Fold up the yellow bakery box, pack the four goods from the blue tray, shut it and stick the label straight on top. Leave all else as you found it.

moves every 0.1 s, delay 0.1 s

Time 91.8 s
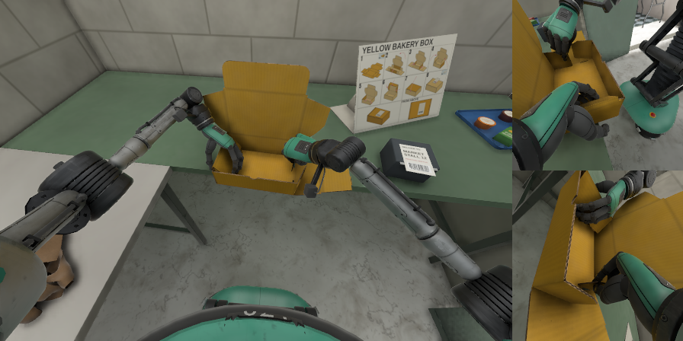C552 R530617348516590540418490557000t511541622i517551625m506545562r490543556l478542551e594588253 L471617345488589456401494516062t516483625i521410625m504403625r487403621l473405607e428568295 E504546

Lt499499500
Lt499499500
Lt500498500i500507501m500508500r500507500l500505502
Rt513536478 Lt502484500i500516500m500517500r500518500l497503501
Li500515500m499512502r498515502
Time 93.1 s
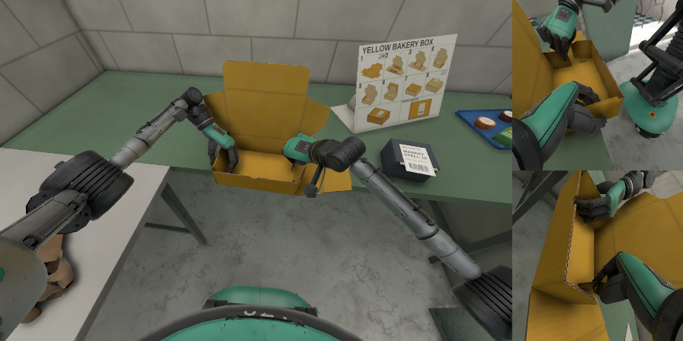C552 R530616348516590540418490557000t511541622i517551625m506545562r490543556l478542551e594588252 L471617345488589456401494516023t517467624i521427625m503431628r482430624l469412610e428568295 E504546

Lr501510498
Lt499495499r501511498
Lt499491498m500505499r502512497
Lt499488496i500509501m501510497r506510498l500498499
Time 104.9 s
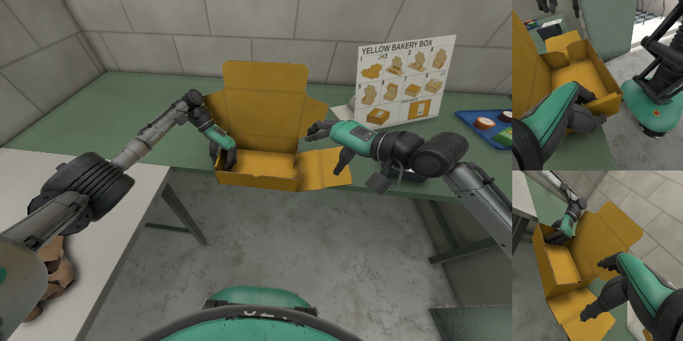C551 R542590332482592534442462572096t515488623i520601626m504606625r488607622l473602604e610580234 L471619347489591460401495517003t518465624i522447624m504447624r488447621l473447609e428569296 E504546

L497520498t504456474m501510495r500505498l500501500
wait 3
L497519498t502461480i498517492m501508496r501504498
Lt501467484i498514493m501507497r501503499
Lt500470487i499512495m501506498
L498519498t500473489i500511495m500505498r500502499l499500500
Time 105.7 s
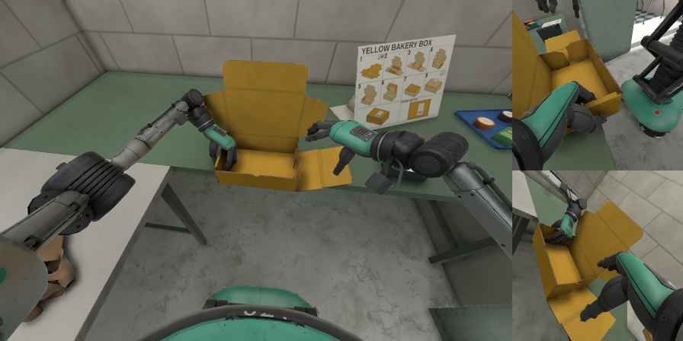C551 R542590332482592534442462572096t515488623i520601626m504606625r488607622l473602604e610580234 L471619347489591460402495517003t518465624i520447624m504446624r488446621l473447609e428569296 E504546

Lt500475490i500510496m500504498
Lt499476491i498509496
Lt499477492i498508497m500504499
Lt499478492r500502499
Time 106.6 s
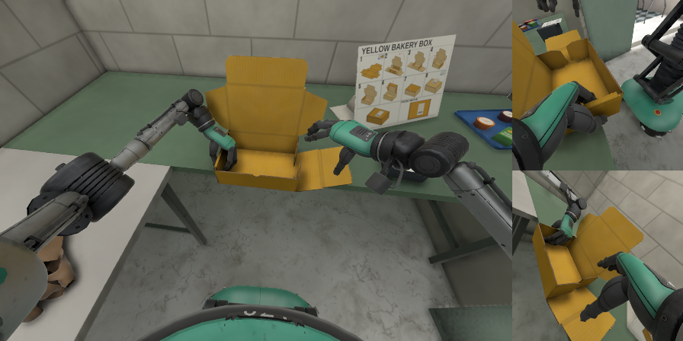C551 R542590332482592534442462572096t515488623i520601626m504606625r488607622l473602604e610580234 L471619347489591461401495516004t519465625i521446625m504446624r487446621l473447609e428569296 E504546

Lt497487496m500501500
Lt497488497i500503499
L497518497i500503499
Lt497488497
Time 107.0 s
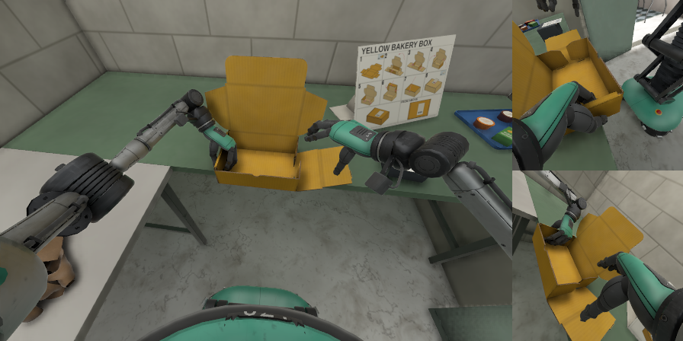C551 R542590332482592534442462572096t515488623i520601626m504606625r488607622l473602604e610580234 L471619347489592462401495516005t519466625i521446625m504446625r487446621l473447609e427569296 E504546

Lt497489497
hold
Li500502499
hold
L497519497t497490497m500501500
L497521497
L496523497t497491498i500501500r500499500
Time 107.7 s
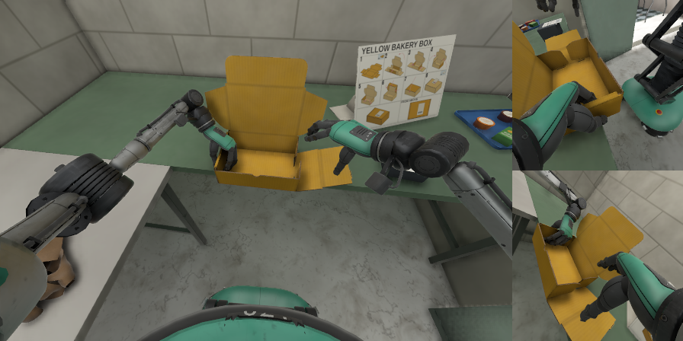C551 R542590332482592534442462572096t515488623i520601626m504606625r488607622l473602604e610580234 L472619347489592462401495516006t518467625i521446625m504446625r488447621l472447609e427569296 E504546

hold
hold
Lr500498501
Lt497491497m500500499
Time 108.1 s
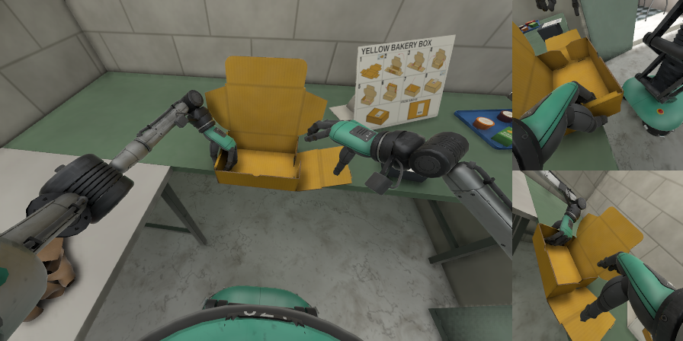C551 R542590332482592534442462572096t515488623i520601626m504606625r488607622l473602604e610580234 L472620348489592463401495516006t518467626i521446625m504446625r488447620l472447609e427569296 E504546

Lr499497501
hold
hold
Lt497492498
L496520496t498484495i499505498m500502499
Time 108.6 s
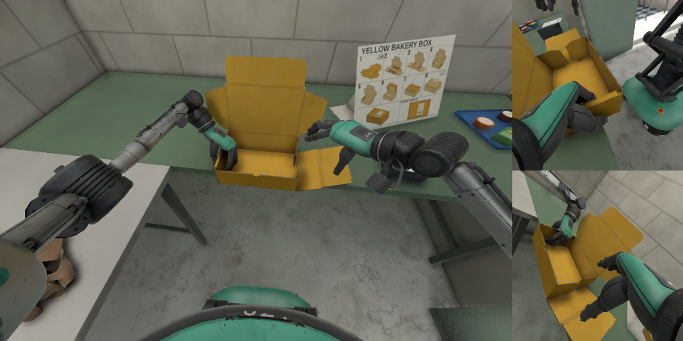C551 R542590332482592534442462572096t515488623i520601626m504606625r488607622l473602604e610580234 L471620348489593464401495516005t518466625i521446625m504445624r488446620l472447609e427569295 E504546

Lt499473490i499511496m500505498r500499501
Lt501464483i499516493m501508497r500500501l501501500
hold
Lt501464482m501508496
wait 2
R515507498502500497500t500505502i501498500m500495500r500494500l500495503 L496517496t503456475i495519490m500510495r500501500l500502499
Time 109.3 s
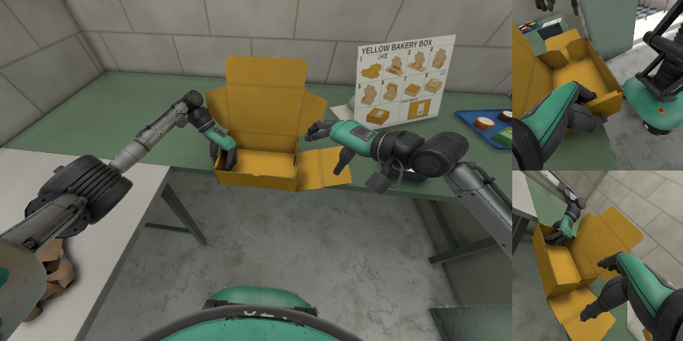C551 R542590332482592534442462572096t515488623i520601626m504606625r488607622l473602604e610580234 L471620348489593464401495516003t519465625i525447625m505447624r488447620l473447609e427570295 E504546

R532513492504499495500t500511502i501492500m500489500r500489500l500490505 L496515496t503455473i495520489r500502500
R543517487505499494500t500511501i500492499m500488500r500488500 L497514496t503455473i496521489
R546518486506499493500t500512500m500488500r500489500e514474455 Lm500511494
R547519485506499492500i500500499m500495500r500495500e506480455
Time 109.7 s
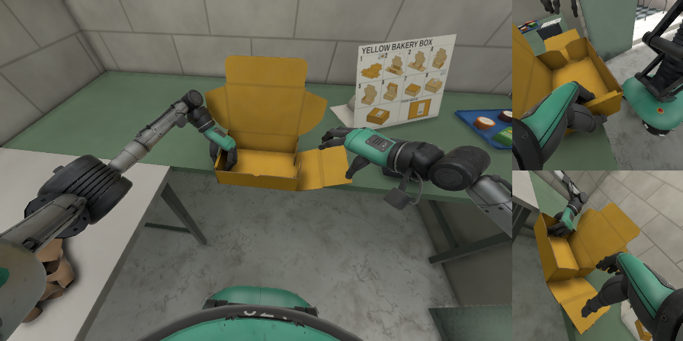C551 R556595327487591539438462569081t515497625i521592626m504595625r488595622l473592608e617570218 L471620347489592463402495517003t518464625i520447625m505446625r488446620l472448609e427569295 E504546

R548519485506499492500i500498500m500496500r500496500e498487457
R546523486506500493500t500495499m500499500e492494462
R541528488505500494500t500505501i500491501m500495500r500499500e489500469
R527537494503500496500t500501500i500499500m500499500
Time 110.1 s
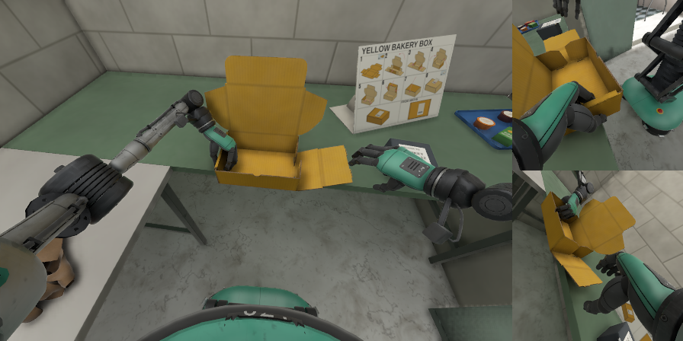C551 R575603320495588548433462564073t515501625i521590625m504590625r488590622l473592608e615567202 L472620347489592463402495517003t518464625i520447625m505446625r488447620l472448609e427569295 E504546

R512541500t500512500i500496500m500498500
R497534503t501522498i500491500m500496500
R488520504t500498499i500502500m500501500
R481501506501500501500
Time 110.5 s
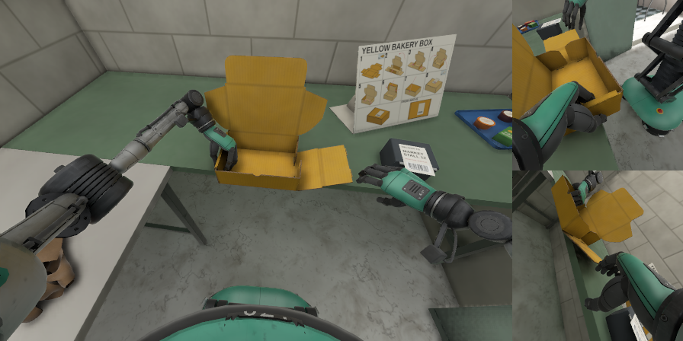C551 R579616319497587550432462563050t516518625i521582626m504586625r488590622l473592608e613570202 L471620347489592463402495517003t518464625i520447625m505446625r488447620l472448609e427569295 E504546

R476488507502500503500
R471485509503499507500t500494500i502509499
R468487511503499510500i502513499
R468489513502498511500i503513499
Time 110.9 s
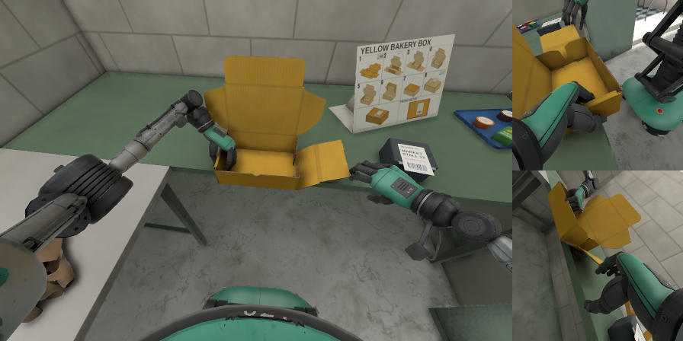C551 R569611321490584554435454561066t515505624i519584626m504589625r488590622l473592608e611573204 L471620348489592463401495516003t518464625i520447625m505446625r488447620l471448609e427569295 E504546

R470488513500497512500i502506500
R472487512499497514500i502501500
R472488511499497514500i501499500
R470491510498497512500i500498500
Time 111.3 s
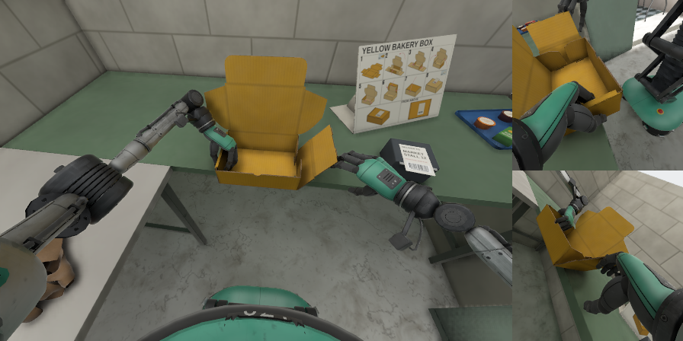C551 R556606325473580554443442558071t515504624i522592625m504589625r488590622l473592608e609578209 L472620347489592463401495516003t518464625i520446625m505446625r488447620l472448609e427569295 E504546

R468494510497496510500
R468496510497496508500
R469497509497496506500i500499500
R471498508497495502500
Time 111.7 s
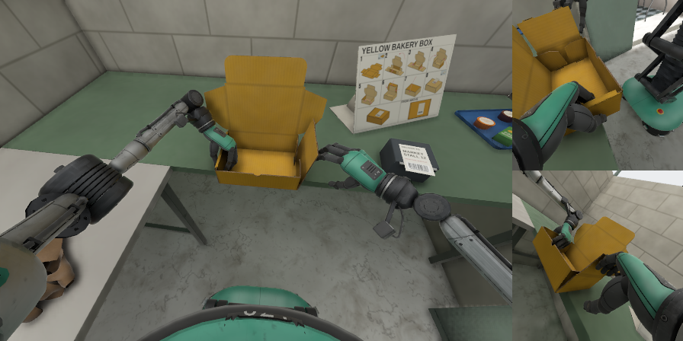C551 R543603328460577549449437558070t515504624i522589625m504589625r488590622l473592608e607583216 L472620347489592463401495516003t518464625i520446625m505446625r488447620l472448609e427569295 E504546

R474499508497494499500
R483500506i500502500
Ri500503500
Ri500504500
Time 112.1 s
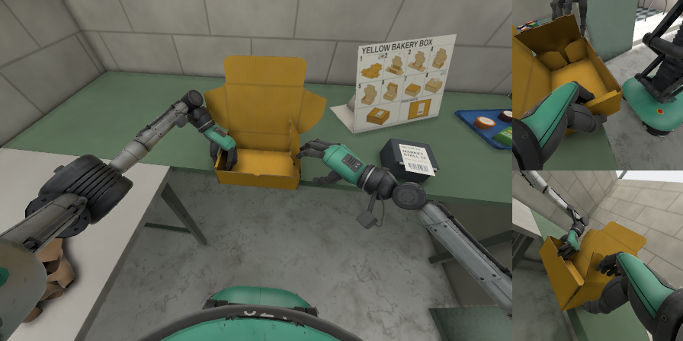C551 R534602330457579545445438557068t515504624i520587625m504589625r488590622l473592608e606585222 L471620347489592463401495516003t518464625i520446625m505446625r488447620l472448609e427569295 E504546

Ri501504500
Ri501504500
Ri501504500
Ri501505500
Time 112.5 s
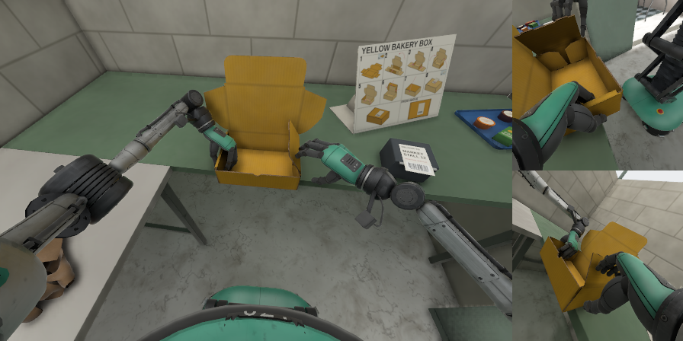C551 R534602330457579545445438556069t515504624i520588626m504589625r488590622l473592608e606585222 L471620347489592463401495516003t518464625i520446625m505446625r488447620l472448609e427569295 E504546

hold
Ri502504499
R496504504499497499500
R489507507497492497500
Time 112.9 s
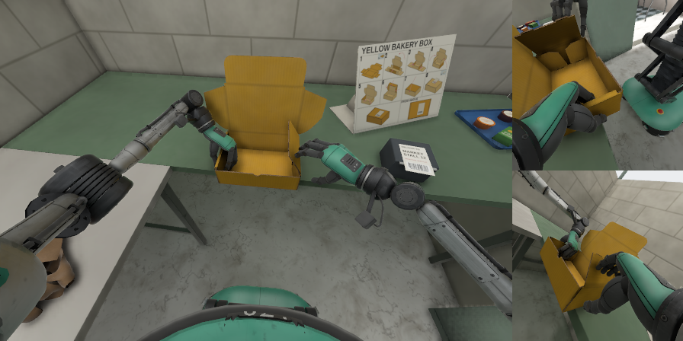C551 R534602330457579544444438556070t515504624i521590625m504589625r488590622l473592608e606585223 L471620347489592463401495516003t518464625i520446625m505446625r488447620l472448609e427569295 E504546

R484512509495489494500
R484516509493490492500
R486519508492491491500i501501501
R490520507492492490500i501499501
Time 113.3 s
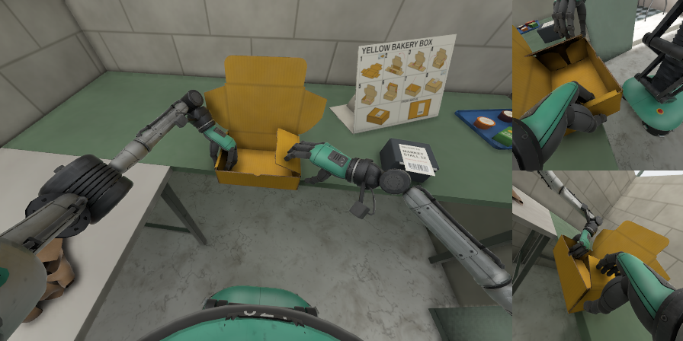C551 R528608332459586531431449552071t515504624i522593625m504589625r488590622l473592608e604586234 L472620347489592463401495516003t518464625i520446625m505446625r488447620l472448609e427569295 E504546

R494521508493491490500i500497501m500501500
R499519509495489492500i499497500
R502516508496489494500
R502511505497493496500m500497501
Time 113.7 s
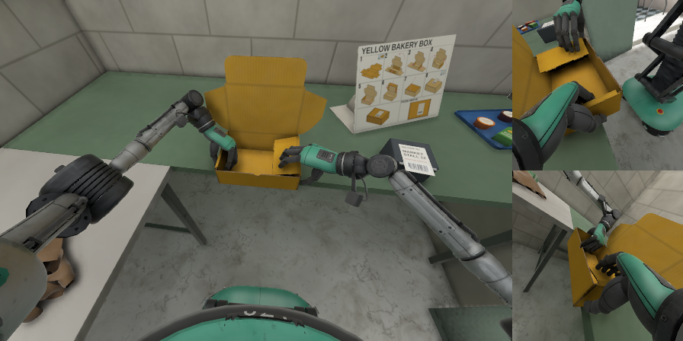C551 R528614333465592520419460544071t515504624i521590625m504592625r488591621l473592608e603586243 L472620347489592463401495516003t518464625i520446625m505446625r488447620l472448609e427569295 E504546

Rm500496501
Rm500496501
R500505503
Rm500495501r500498500
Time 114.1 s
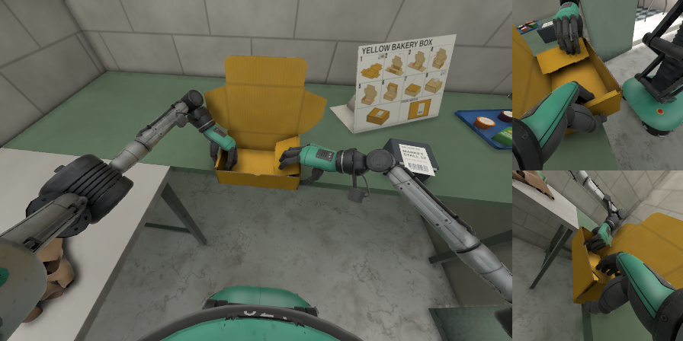C551 R528615333466592518418461542071t515504624i521590625m504591625r488591621l473592608e602585244 L472620347489592463401495516003t518464625i520446625m505446625r488447620l472448609e427569295 E504546

Rm500495500
hold
hold
Rm501495500r500499501
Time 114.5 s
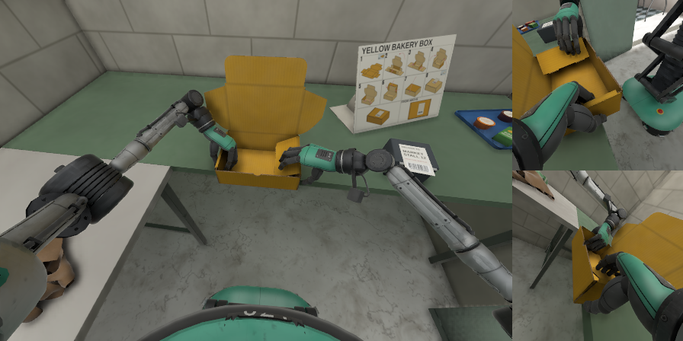C551 R528615333466592518418462542070t515504624i521590625m504590625r488590621l473592608e602585244 L472620347489592463401495516003t518464625i520446625m505446625r488447620l472448609e427569295 E504546

R501505502496498497500t500505500i500495500m500499500l500495501
R503507502492493494500m501500500r500499500l500495501
R503508503488489491500i500495500r500500499l500496500
R501506507487487491500t500504500i500495500r500501500l499501499
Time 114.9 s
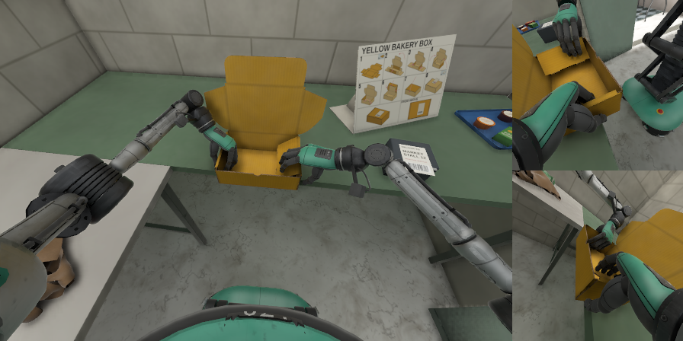C551 R529617333472596507412471538064t515509624i521585625m504590625r488590621l473584610e601584250 L472620347489592463401495516003t518464625i520446625m505446625r488447620l472448609e427569295 E504546

R499505510486487492500t500504500i500495500r500501500l499506498
R498505511486487493500t500504500i500501500m499500500
R499505510487489494500t500504500i500502500
R500504508488491494500t500504500
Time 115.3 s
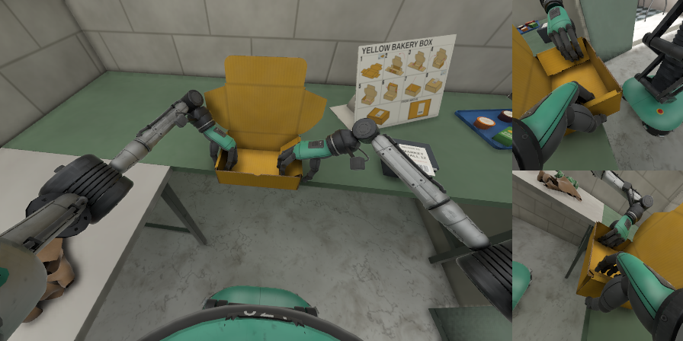C551 R529618335482597484404486525059t515513625i521585625m504590625r488591621l473587610e594580265 L472620347489592463401495516003t518464625i520446625m505446625r488447620l472448609e427569295 E504546

R500504506488494494500t500504500
R500504505489496495500
R500505504490497496500t500503500
R500505504490497496500t499503500
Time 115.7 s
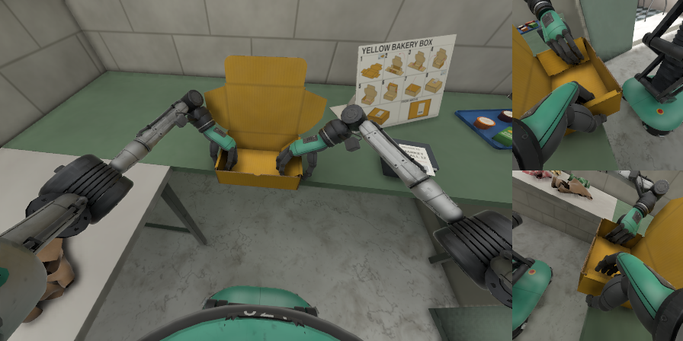C551 R530619336490594468402496519056t516517625i521585625m504590625r488591621l473587610e589577273 L472620347489592463401495516003t518464625i520446625m505446625r488447620l472448609e427569295 E504546

R500505504489497495500
R501504504489498495500t500502500
R501504503492498496500t500502500
R500503503496499498500t500502500
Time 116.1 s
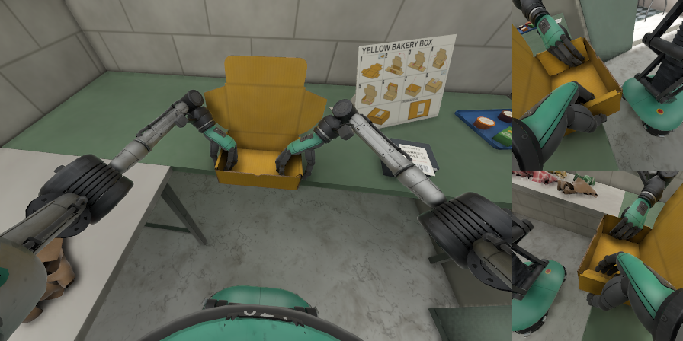C551 R530619336497590456401504515053t515519625i521585625m504590625r488591621l474588610e583574279 L472620347489592463401495516003t518464625i520446625m505446625r488447620l472448609e427569295 E504546

Rt500502500
Rt500502500
Rt500502500
Rt499498500i500494500m500494500l499502499
Rt501512500i500488501m500486501
Ri502492502m499490503r500484500l494503499
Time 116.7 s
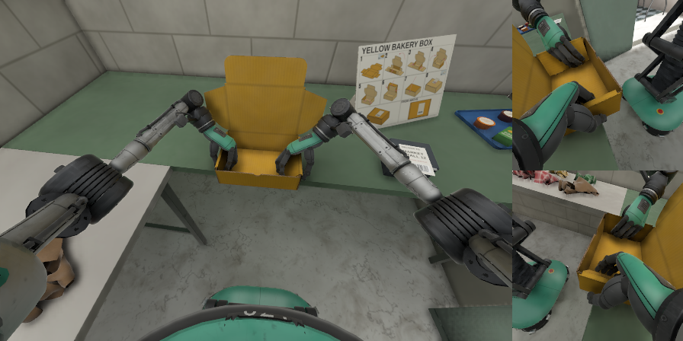C551 R530620336498589455401505515048t515521625i521582625m504588625r488591621l474587610e583574280 L472620347489592463401495516003t518464625i520446625m505446625r488447620l472448609e427569295 E504546

Ri503491502m498491503r498487502l494503500
Rt501508499i503491501m498491502r497488502
Rt501512498i500490501m499490502r497489502
Rt502516495i498487498m500489500r497487501
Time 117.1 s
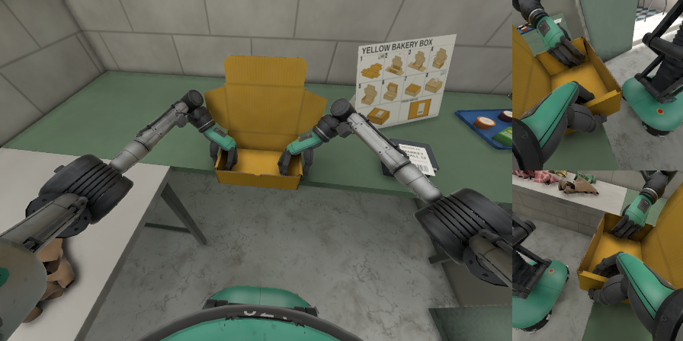C551 R530620336498589455401505515029t516530625i525571628m501577629r485579623l468589609e583574280 L472620347489592463401495516003t518464625i520446625m505446625r488447620l472448609e427569295 E504546

Rt502516495i496487498r499486499
Rm500494499r501485497
Rt502515495
hold
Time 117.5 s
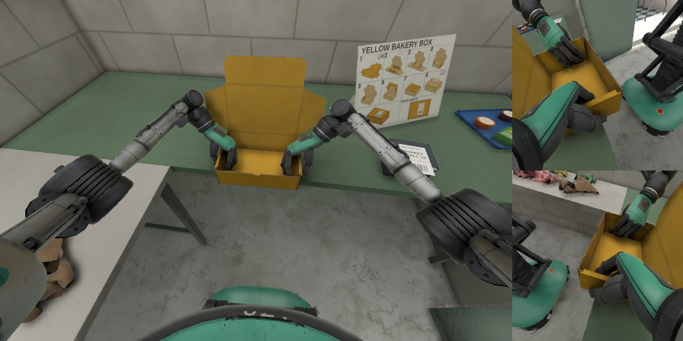C551 R531620336498589455401505515017t516533625i521563627m501567629r483567624l467590609e583574280 L471620347489592463401495516003t518464625i520446625m505446625r488447620l472448609e427569295 E504546

hold
Rt499502500i500500499m502501498r503496498l505498500
Rt499503499i500486495m503485494r505485496l502494501
Rt499505499l499482503
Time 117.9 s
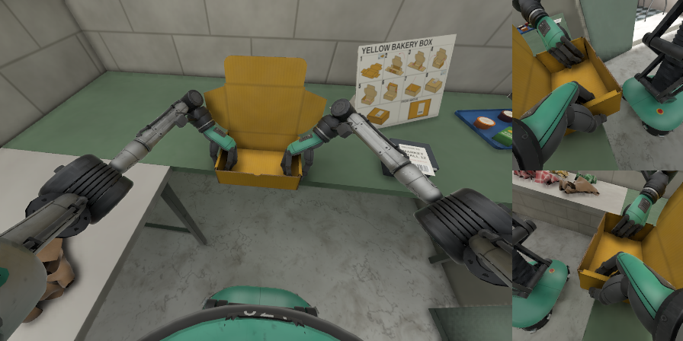C551 R530620336498589455401505515018t515531625i521562627m503566628r484566623l470588609e582574280 L471620347489592463401495516003t518464625i520446625m505446625r488447620l472448609e427569295 E504546

Rt500509498i500488496m501486496l499482502
Rt501515496m501486494r502492497l500482501
Rt501520494i499494498m501486494r502493497l503486499
Rt501522493i499493497m501485492r502493497l504489498
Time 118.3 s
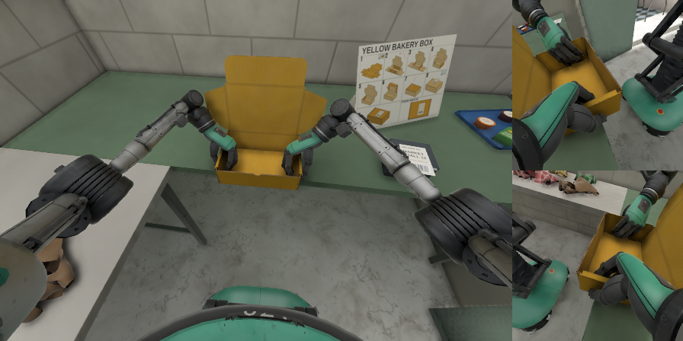C551 R530620336498589455401505515007t515531625i522552624m504553624r488555621l469567612e583574280 L472620347489592463401495516003t518464625i520446625m505446625r488447620l472448609e427569295 E504546

Rt501523492i499493497r501492496l503493498
Rt502524491m501488492r501491496l503495498
hold
Rt499504499m502502500l501497499
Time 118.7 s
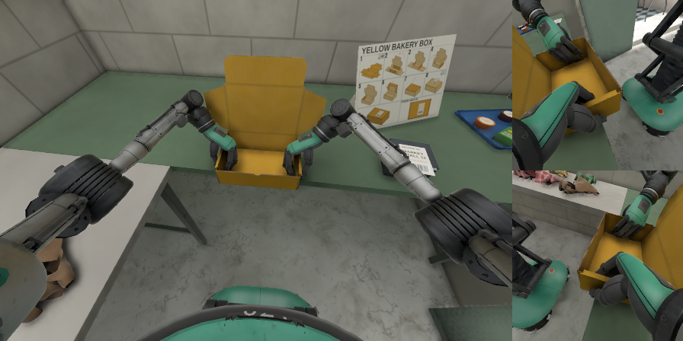C551 R530620335498589455401505515004t515531625i521550623m502551623r489552620l473557609e582574280 L472620347489592463401495516003t518464625i520446625m505446625r488447620l472448609e427569295 E504546

Rt500507499m502503500
Rt500510498m502504500
Rt501514497m502502500
Rt502516496m501500500
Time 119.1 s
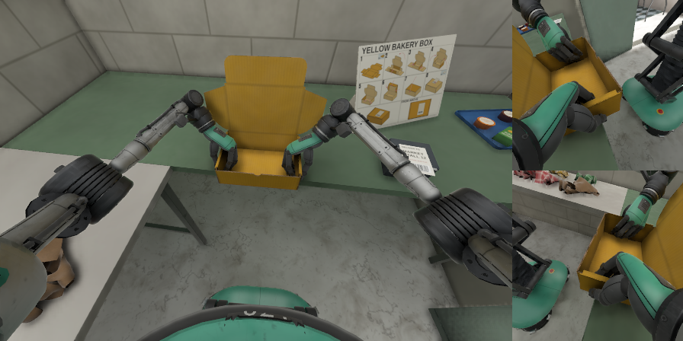C551 R530620336498589455401505515007t515530625i521550623m504554623r489551620l473555609e582574280 L472620347489592463401495516003t518464625i520446625m505446625r488447620l472448609e427569295 E504546

Rt502517496
hold
hold
Rt500505499i500506502m499499502r498504501l499498501
hold
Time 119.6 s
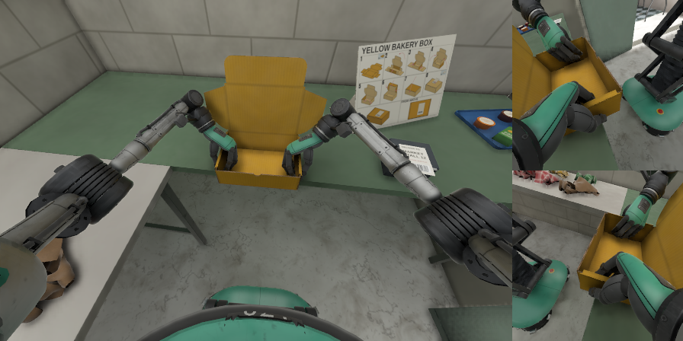C551 R530620336498589455401505515006t515531626i521551624m504553624r489553620l473554609e582574280 L472620347489592463401495516003t518464625i520446625m505446625r488447620l472448609e427569295 E504546

R499501502m500498502
Rt501514496i500498499m500499499l501498499
Rt503531488i499488495m501495496r501498499
Rt506545477i499480491m501491494r501496499l501497499
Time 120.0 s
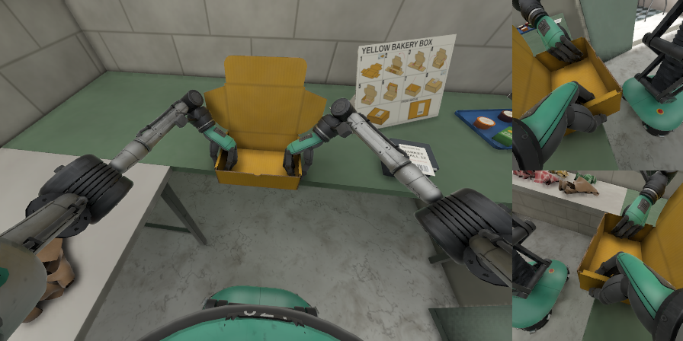C551 R531620335498589455401505515005t515533625i521552624m504553625r487555621l472554609e583574280 L471620347489592463401495516003t518464625i520446625m505446625r488447620l472448609e427569295 E504546

Rt507548473i499481490m501489493r501496498
hold
Rt506543476i501483491m500489494l502496498
R498505503t505537482i501487494m500491496r500498499
R498508503t504533486i500490496m499493497r500499500l501496499
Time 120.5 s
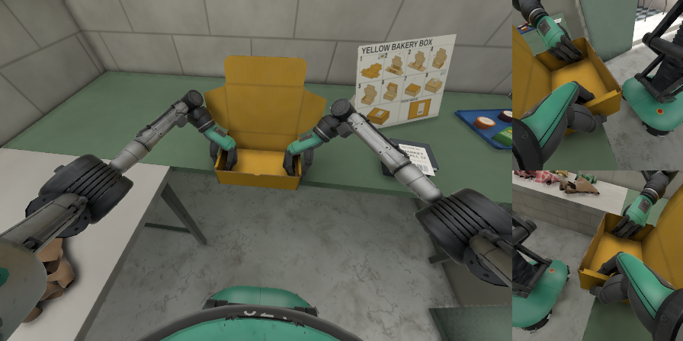C551 R531620335498589455401505514003t515534625i520552624m505553624r488554620l472554609e582574280 L471620347489592463401495516003t518464625i520446625m505446625r488447620l472448609e427569295 E504546

R498511503t503529488i499492497m500494497l501498499
R498514502t502527489i498493497l500498499
R498517502t501526490m500496498
R498520502t501525491i499494498l499499500
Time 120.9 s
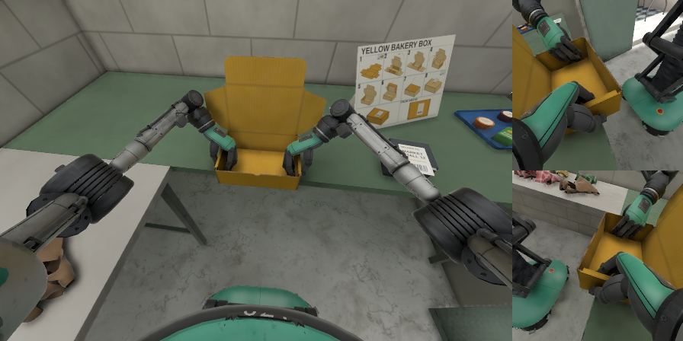C551 R531621336498589455401505514004t517533625i521552624m505553624r488554621l474553609e582574281 L471620348489592463401495516003t518464625i520446625m505446625r488447620l471448609e427569296 E504546

Rt500524492m500497499
Ri499495498
Rt499524492
hold
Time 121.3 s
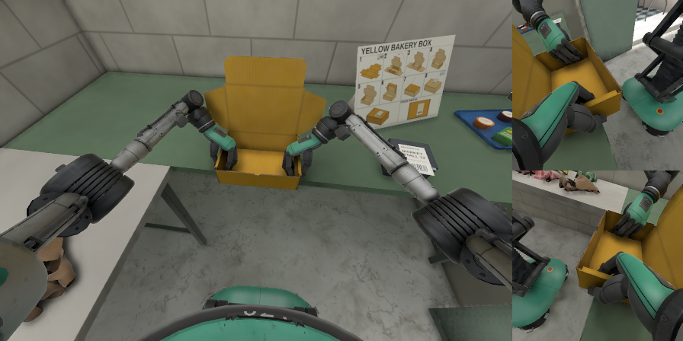C551 R530622337499590457401505514004t519532625i521551624m505552624r488554621l473553609e582574281 L471620348489592463401495516003t518464625i520446625m505446625r488447620l471448609e427569296 E504546

hold
Rt498521494i500497499m500499500
Rt498518494i500498499r500501500
Rt498517495i500499500
Rt497516496m499500500
